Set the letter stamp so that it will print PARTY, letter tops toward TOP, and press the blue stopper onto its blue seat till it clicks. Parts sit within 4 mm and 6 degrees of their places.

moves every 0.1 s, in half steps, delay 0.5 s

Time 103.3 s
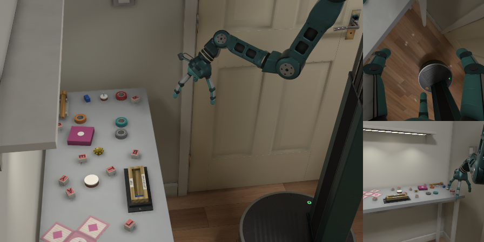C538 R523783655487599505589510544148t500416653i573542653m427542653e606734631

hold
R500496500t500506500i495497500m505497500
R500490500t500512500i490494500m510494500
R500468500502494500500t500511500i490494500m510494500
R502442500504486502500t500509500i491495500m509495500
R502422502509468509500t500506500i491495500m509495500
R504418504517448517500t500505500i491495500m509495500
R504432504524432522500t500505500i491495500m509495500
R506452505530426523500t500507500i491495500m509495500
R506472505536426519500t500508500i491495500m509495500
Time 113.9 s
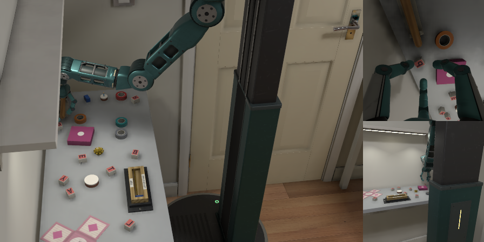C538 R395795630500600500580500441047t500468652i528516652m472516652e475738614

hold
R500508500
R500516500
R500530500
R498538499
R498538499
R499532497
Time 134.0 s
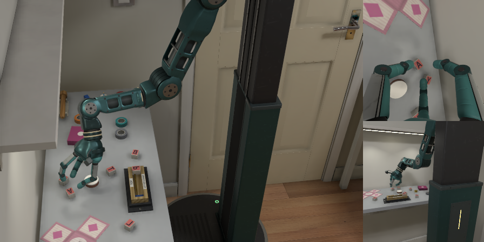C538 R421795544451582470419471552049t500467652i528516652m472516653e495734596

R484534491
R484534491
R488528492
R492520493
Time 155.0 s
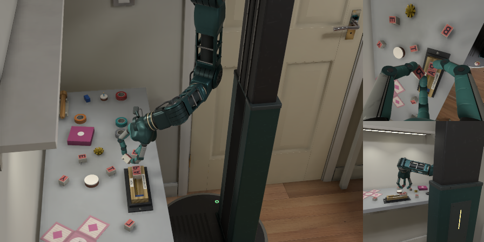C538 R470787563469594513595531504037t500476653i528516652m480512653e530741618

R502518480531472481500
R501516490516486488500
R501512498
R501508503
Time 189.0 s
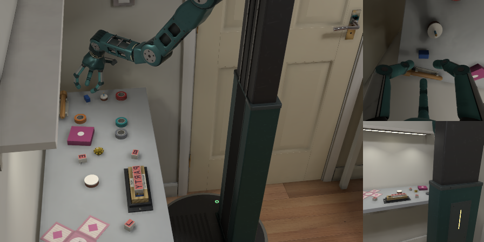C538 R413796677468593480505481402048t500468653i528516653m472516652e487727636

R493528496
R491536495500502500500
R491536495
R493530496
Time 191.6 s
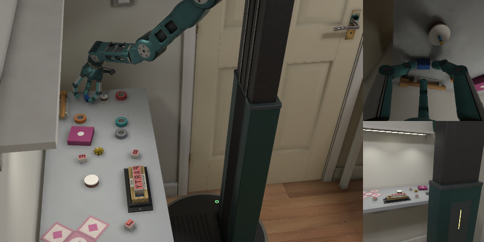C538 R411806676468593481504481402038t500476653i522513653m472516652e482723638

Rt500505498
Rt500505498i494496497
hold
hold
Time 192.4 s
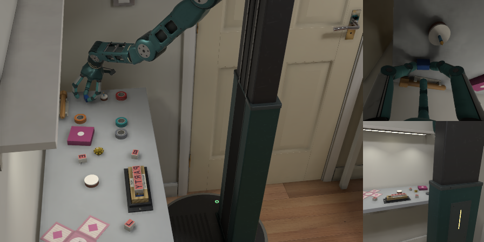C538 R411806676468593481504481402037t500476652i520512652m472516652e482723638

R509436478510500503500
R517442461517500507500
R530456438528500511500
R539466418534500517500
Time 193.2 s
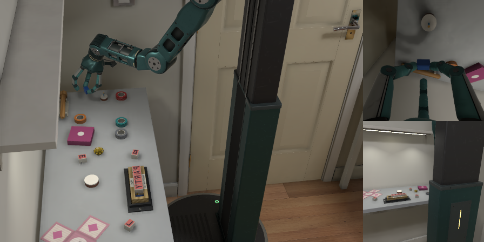C538 R415790667462592495504496400037t500476652i520512652m472516652e495734626

R557502375513478513500
R555504375505474510500
R550504371500468506500
R547502368497464501500
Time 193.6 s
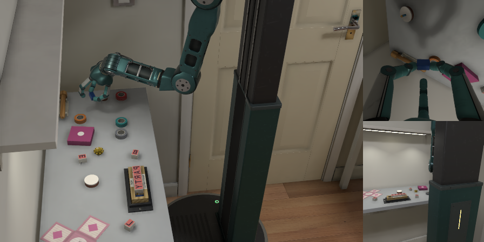C538 R425787647451586511507517402037t500476652i520512652m472516652e519741611

R543502367496460499500
R539504367494458498500
R536504369494456498500
R537502367494454498500
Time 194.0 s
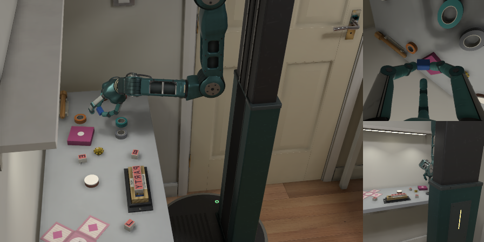C538 R437787618442582506525524406037t500476652i520512652m472516652e538741612

R546502370495454496500
R556502373494454492500
R568502381494454487500
R576502388495452484500
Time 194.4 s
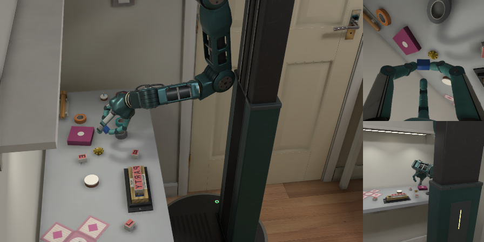C538 R444787594444582490547522415037t500476652i520512652m472516652e542740619

R582504390499452479500
R578504389500452473500
R569506390503456472500
R558512399505462472500
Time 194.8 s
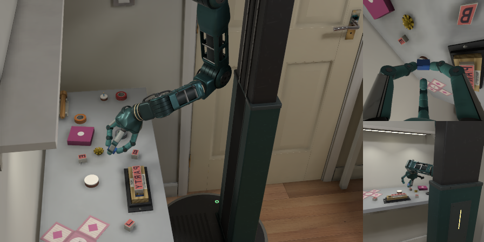C538 R455787568453584471572517432037t500476652i520512652m472516652e538740623

R539518426504474480500
R520520456502486488500
R510518482
R504512495
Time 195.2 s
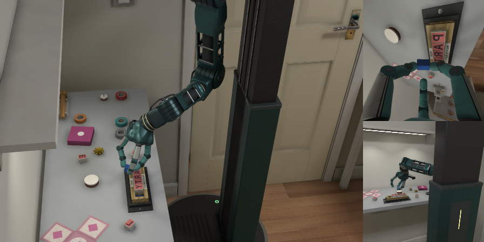C538 R473788544482590461592502461037t500476652i520512652m472516652e532741619

R500510500
hold
R498504499
R500504500
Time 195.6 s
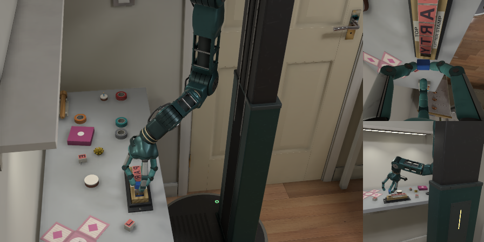C538 R478792535493592461595495470037t500476652i520512652m472516652e528742612

hold
hold
hold
hold
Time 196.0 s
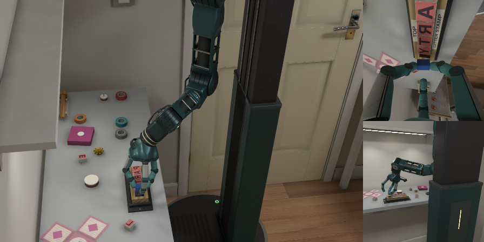C538 R478793535493592461595495470037t500476652i520512652m472516652e528742612

hold
hold
hold
R498500499
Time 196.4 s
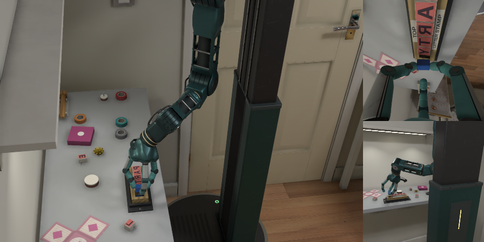C538 R478794535493592461595495470037t500476652i520512652m472516652e528742612

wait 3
R499504502
R499508502
R499512502
R499512502
R499512502
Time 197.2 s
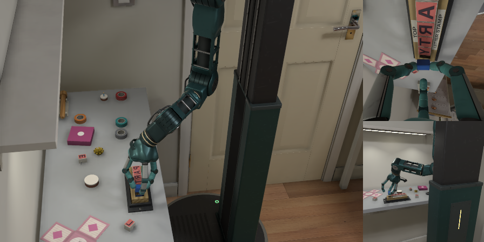C538 R477794535493592461595495470037t500476652i520512652m472516652e528742612

R500512500
R500510500
R500510500
R500508500
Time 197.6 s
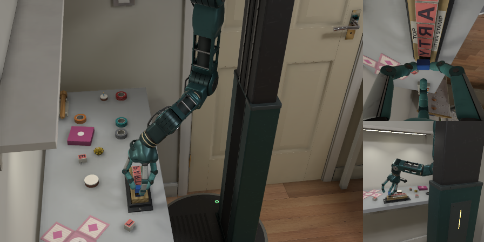C538 R477795536493592461595495470037t500476652i520512652m472516652e528742612

R501506498501502498500
R499504497502502492500
R496504499503500484500
R494504498504500482500
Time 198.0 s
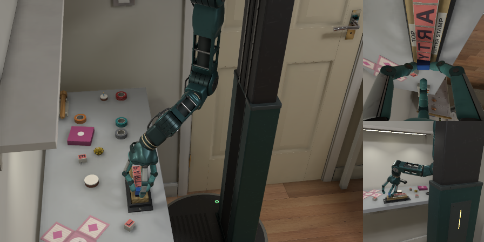C538 R477798536492592461595495470037t500476652i520512652m472516652e528742612

R494504498501500484500
R496504499502500488500
hold
R500500500501500498500
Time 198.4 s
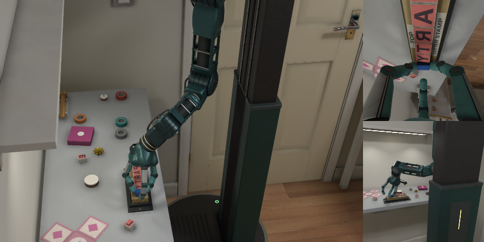C538 R477799536497592462595490469037t500476652i520512652m472516652e527742610

hold
hold
R499500497t500500501i500500501
R499500496t500500501i500500501
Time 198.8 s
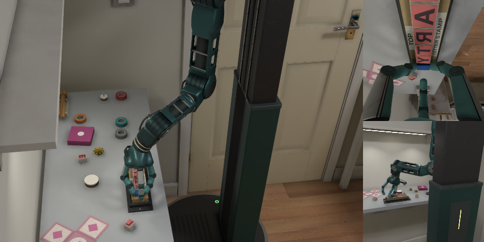C538 R477800535505593463593482469037t500476652i520512652m472516652e525742607

Rt500500499i500500499
Rt500499499i500500499m499501500
Rt500498499i501501499m498501500
R500498500t500497500i502501500m497502500
R499494502t500496500i504502500m496502500
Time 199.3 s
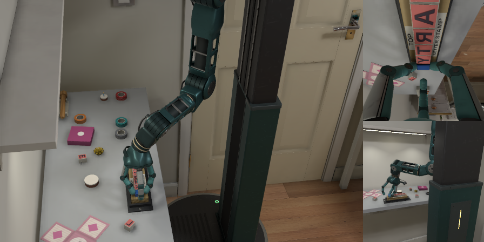C538 R476800535505593463593482469038t500475653i521512653m472516652e525741607

R501492504t500495500i505503500m498501500
R501488504m501500500
R499484502i503502500m503499500
R500482500m504498500
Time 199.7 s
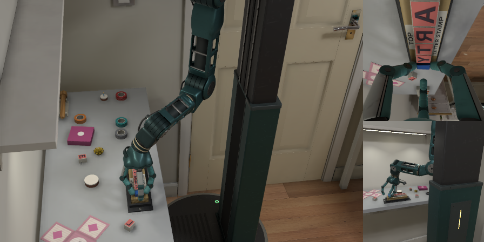C538 R477800535505593463593482469041t500474652i522513652m471517652e525741607

R500484500
R500490500
hold
hold
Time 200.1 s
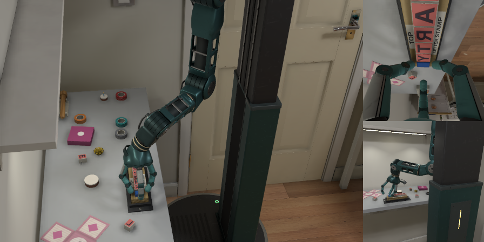C538 R477797535505593463593482469049t500468652i527516652m469518653e525742607

hold
R500500500503500499500t500504500i496498500m504497500
R500500500506500500500
R500500500510500501500t500504500i496498500m504497500
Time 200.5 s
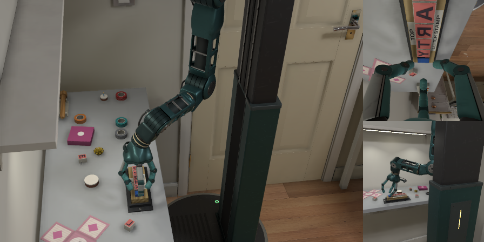C538 R477795535505593463593482469048t500468652i528516652m472516652e525742607

R500500500514500502500t500504500i496497500m504497500
R500500500516500503500t500504500i496498500m504497500
R500500500518500504500t500504500i496497500m504497500
R500500500522500503500t500504500i496497500m505497500
R500500500522502503500t500504500i496497500m505497500
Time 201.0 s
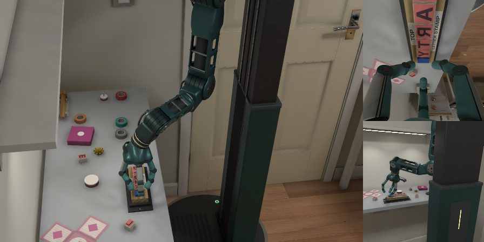C538 R477795536505594467593484468040t500472652i525514652m476514653e524741605

R500502500522502503500t500504500i496497500m505497500
R499502502520500502500t500504500i495497500m505497500
R498500499518500502500t500504500i495497500m505497500
R500500500516500503500t500504500i495497500m505497500
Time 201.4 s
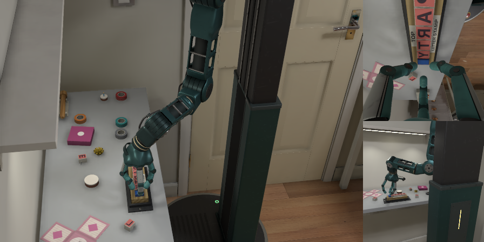C538 R476795536503598481594491466028t500477652i519511653m481511653e522741600

R500502500512500502500t500504501i495497500m505497500
R499502502508500501500t500504501i495497500m505497500
R500502500t500505500i495497500m505497500
R500506500t500506500i495497500m505497500
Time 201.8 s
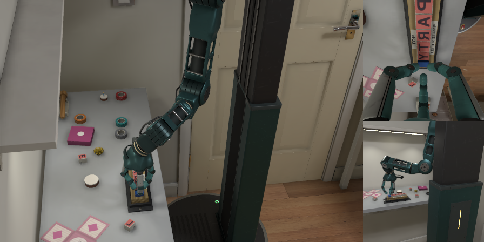C538 R476796536501600493593497465018t500482652i515509653m486508653e520740594

R500508500t500506499i495497499m504497499
R500508500t500506499
R500510500t500502499m504498498
R500512500t500504498i494496496m507496496
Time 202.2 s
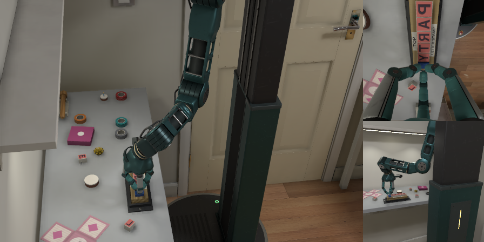C538 R476796537500600500594500465004t500488653i509505653m493504653e519739591

R500514500
R500516500
R501520503t500506497i491495496m510494495
R501526503
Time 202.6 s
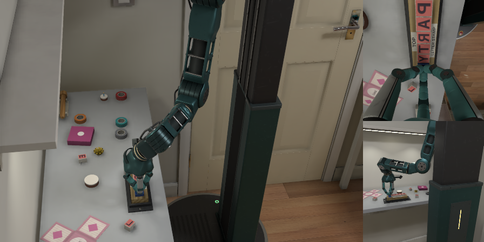C538 R476798537500600500594500465000t500491653i507504653m493504654e519739591

R499528502
R499532502
R499534502503500499500
hold
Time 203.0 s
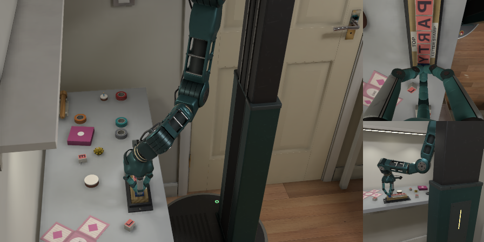C538 R476799537500600499594500465000t500492652i507504652m494504653e519739591

R499532502
R499528502
R499518502
R499508502
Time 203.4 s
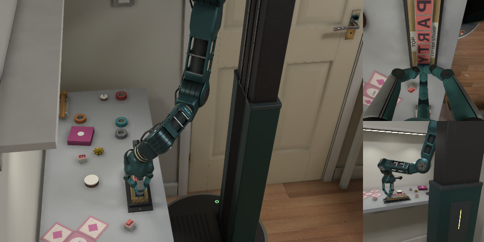C538 R476799536499600499593500465000t500492652i507504652m494504653e519739591

R499498502
R499488502
R501482503
R501480503t500507497i490494494m511494493
Rt500508496i489494493m512493492
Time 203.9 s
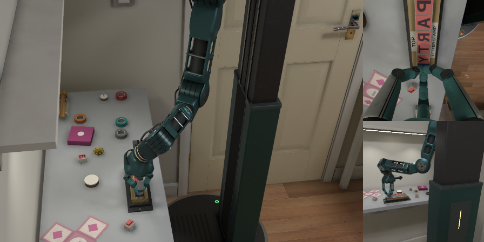C538 R476799536500600499594500465000t500492652i506504653m494504653e519739591

Ri488493493m513493492
Rt500509495i487492492m514492491
Rt500503499i494497497m506496497
Rt500502499i496497497m505497497
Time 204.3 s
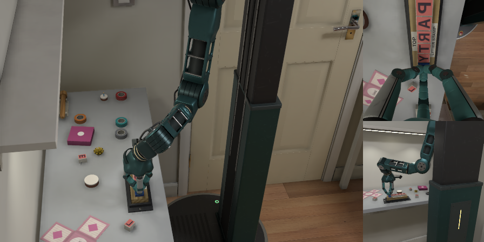C538 R476796537500600500594500465000t500492652i506504653m494503654e519739591

R500494500t500492500i505503499m496502499
R500484500t500475501i522512501m478513501
R500460500t500465500i528516500m471516499
R500432500497500501500i529517500m470518500
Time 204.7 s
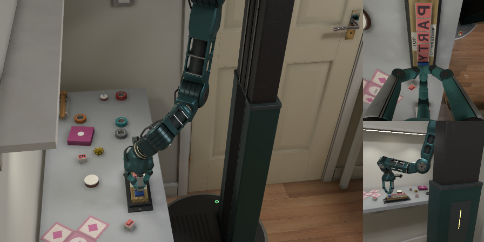C538 R476795537500600500594500465000t500492652i506504653m494503653e519739591

R507402498492498504500t500483499
R521392499484494510500m490506499
R558420498466484521500
R587464497450474530500
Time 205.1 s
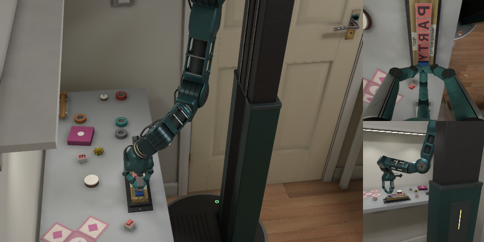C538 R476793537500600500593500465024t500477653i517510653m484509654e519739591

R595490497446472531500
R581498497448474525500
R552502496462482515500
R528504497475488507500
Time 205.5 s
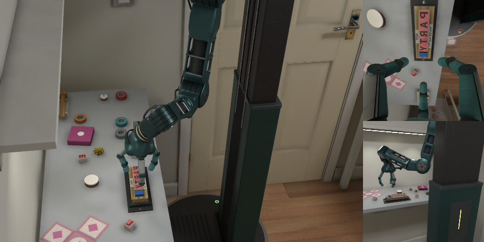C538 R481773536493599487595503469076t500453653i540523653m460523653e522740596

R512502495487494502500
R507502498
R503502499497500501500
hold
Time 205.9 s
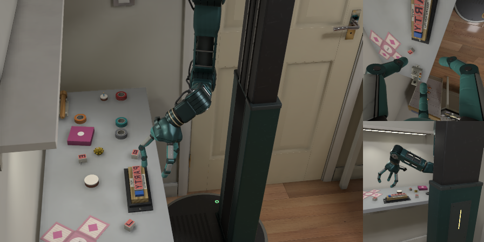C538 R497771534480586453598513483077t500453653i540523653m460523652e527741622

hold
hold
R500500500
hold
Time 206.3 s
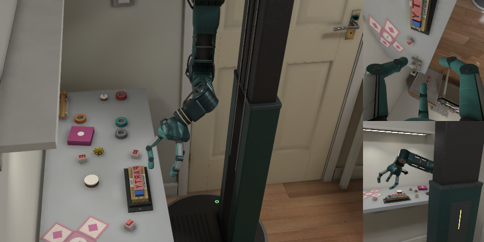C538 R498771533480583447598513485077t500453653i540523653m460523652e527740626

hold
hold
hold
hold
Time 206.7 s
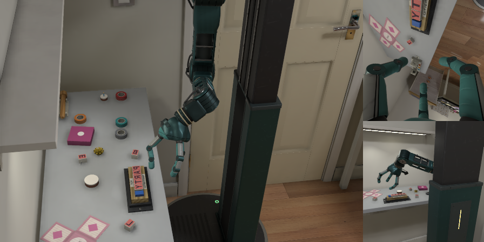C538 R498771533480582447598513484077t500453653i540523653m460523652e527740626

hold
hold
hold
hold
